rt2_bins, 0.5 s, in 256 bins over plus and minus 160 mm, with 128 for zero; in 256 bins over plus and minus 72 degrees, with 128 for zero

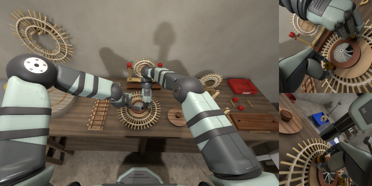R 506 -52 81, 0 0 -100, -100 3 0, 16, tips 14 19 105, 13 59 105, 5 37 53, -8 35 48. L 510 62 78, 0 0 -100, -99 17 0, 16, tips 11 -19 104, 14 -59 105, 5 -37 53, -8 -35 48. Base. Head 0 50. Camera 133 0 649, 63 0 -77, 0 -100 0

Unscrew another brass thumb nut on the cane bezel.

0 127 127 128 128 127 84 196 127 128 128 128 129 128 128 127 133 127 127 133 128 128 128 128 129 85 195 128 128 128 127 128 128 128 129 135 128 129 134 128 128 128 128 128
